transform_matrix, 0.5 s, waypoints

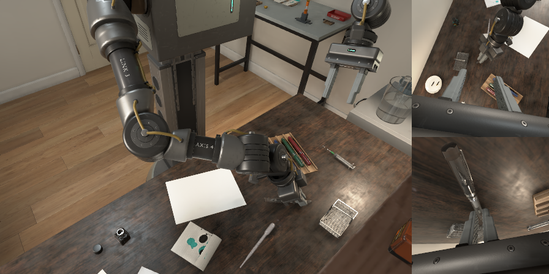R 599 22 19, 34 47 -82, -81 58 0, 10. L 524 133 294, 31 -51 -80, -95 -21 -23, 50. Base. Camera 823 -438 707, -60 37 -71, 52 85 0
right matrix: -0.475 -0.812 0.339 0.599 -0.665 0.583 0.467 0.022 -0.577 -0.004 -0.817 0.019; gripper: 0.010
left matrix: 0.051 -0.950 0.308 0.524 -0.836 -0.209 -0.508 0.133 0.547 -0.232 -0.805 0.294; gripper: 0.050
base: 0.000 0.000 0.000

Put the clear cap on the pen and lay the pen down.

right matrix: -0.475 -0.812 0.339 0.600 -0.665 0.583 0.467 0.022 -0.577 -0.003 -0.817 0.019; gripper: 0.026
left matrix: 0.051 -0.950 0.308 0.524 -0.835 -0.210 -0.509 0.133 0.548 -0.231 -0.804 0.294
